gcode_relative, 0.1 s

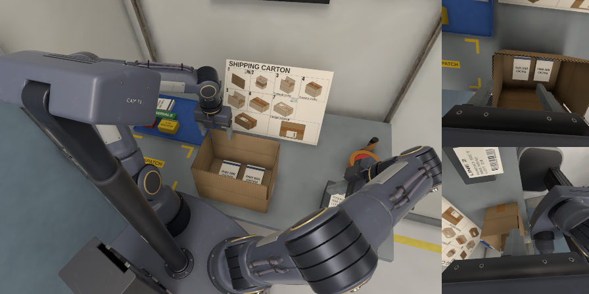R 332 -279 1151, -10 57 -82, -98 -17 0, 0. L 349 126 1101, 0 0 -100, 32 -95 0, 83. Base. Camera -87 -313 1832, 43 43 -79, 60 -80 -10

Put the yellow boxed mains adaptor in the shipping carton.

T2 G91 G1 X4.3 Y28.1 Z-0.2
